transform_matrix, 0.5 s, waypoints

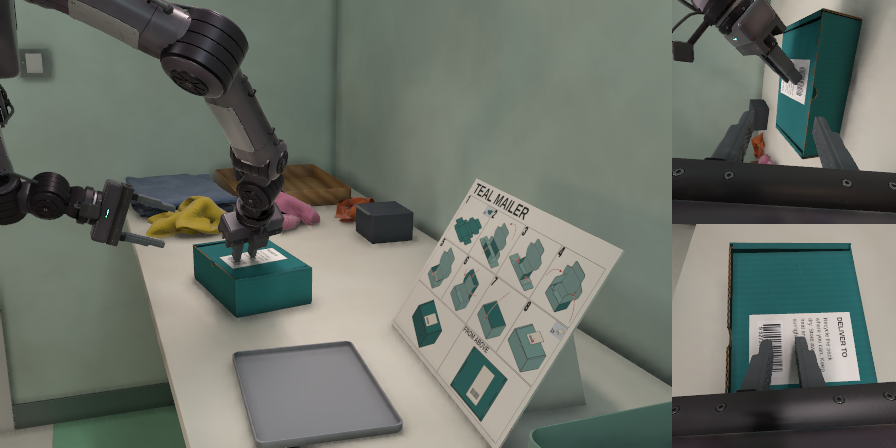R 514 -43 90, 15 61 -78, 99 -8 12, 22. L 373 11 154, 91 -23 -34, -34 3 -94, 60. Base. Camera -102 -1261 535, 54 79 -27, 83 -56 1
right matrix: -0.014 0.989 0.146 0.514 0.787 -0.079 0.611 -0.043 0.616 0.124 -0.778 0.090; gripper: 0.022
left matrix: -0.221 -0.345 0.912 0.373 -0.974 0.029 -0.225 0.011 0.052 -0.938 -0.342 0.154; gripper: 0.060
base: 0.000 0.000 0.000

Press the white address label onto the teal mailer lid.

right matrix: -0.021 0.988 0.154 0.501 0.792 -0.077 0.605 -0.078 0.610 0.135 -0.781 0.141; gripper: 0.060
left matrix: -0.221 -0.344 0.913 0.375 -0.974 0.029 -0.225 0.010 0.051 -0.938 -0.342 0.153
